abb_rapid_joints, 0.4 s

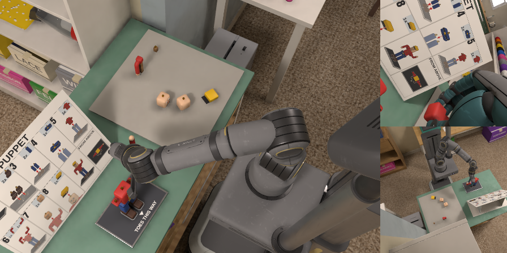R joints -82 11 -44 108 -38 51 56, 438 186 212, -1 -34 -94, 100 -4 0, 16, tips 12 25 104, 18 53 105, 3 53 105. Torso joints 568. Base. Camera 124 475 1198, 18 -41 -89, -88 -47 3
MoveAbsJ [-81.8,11.3,-44.3,108.4,-38.4,51.4,56.3], vmax, fine, tool0;
g_MoveTo 16.1;
Set_thumb [12.5,24.6,104.3];
Set_index [17.7,53.4,105.5];
Set_middle [3.0,53.1,104.8];
Set_torso [568.2];
Set_base [0.0,0.0,0.0];

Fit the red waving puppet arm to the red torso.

MoveAbsJ [-89.8,14.8,-44.2,106.9,-36.1,55.8,62.3], vmax, fine, tool0;
g_MoveTo 1.9;
Set_thumb [13.5,31.4,102.3];
Set_index [17.5,47.8,103.4];
Set_middle [3.9,49.8,103.9];
Set_base [0.2,0.0,0.0];
